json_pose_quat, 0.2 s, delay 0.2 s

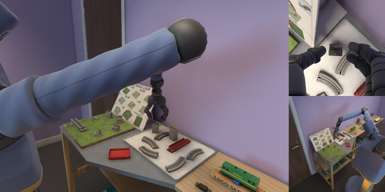R 833 -109 113, 24 20 -95, 63 -78 -1, 49, tips 0 -37 177, 15 35 178, -15 34 178. Camera 98 -824 566, 63 72 -29, 76 -65 2
{"arm": {"position": [0.833, -0.109, 0.113], "rotation": [0.054, -0.932, -0.327, -0.146], "gripper": 0.049, "thumb": [0.000, -0.037, 0.177], "index": [0.015, 0.035, 0.178], "middle": [-0.015, 0.034, 0.178]}}

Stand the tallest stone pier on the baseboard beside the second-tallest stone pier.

{"arm": {"position": [0.831, -0.107, 0.067], "rotation": [0.052, -0.933, -0.326, -0.146], "middle": [-0.015, 0.035, 0.178]}}
